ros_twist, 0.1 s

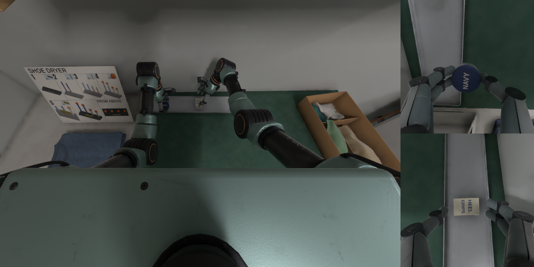R 628 0 68, -1 48 -88, 100 1 0, 70, tips 0 -44 145, 12 43 146, -12 43 147. L 553 197 88, 0 -3 -100, -100 0 0, 42, tips 0 29 145, 12 -29 146, -12 -30 146. Base. Head 0 66. Camera 115 0 705, 41 0 -91, 0 -100 0

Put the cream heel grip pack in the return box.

right_twist: {linear: {x: 0.001, y: 0.010, z: -0.031}, angular: {x: 0.00, y: 0.00, z: 0.00}}
right_gripper: {position: 0.070}
right_thumb: {thumb_x: 0.000, thumb_y: 0.000, thumb_z: 0.000}
right_index: {index_x: 0.000, index_y: 0.000, index_z: 0.000}
right_middle: {middle_x: 0.000, middle_y: 0.000, middle_z: 0.000}
left_twist: {linear: {x: 0.000, y: 0.000, z: 0.000}, angular: {x: 0.00, y: 0.00, z: 0.00}}
left_gripper: {position: 0.027}
left_thumb: {thumb_x: 0.000, thumb_y: 0.000, thumb_z: 0.000}
left_index: {index_x: 0.000, index_y: 0.000, index_z: 0.000}
left_middle: {middle_x: 0.000, middle_y: 0.000, middle_z: 0.000}
cmd_vel: {linear: {x: 0.000, y: 0.000}, angular: {z: 0.00}}
head: {pan: 0.00, tilt: 0.00}
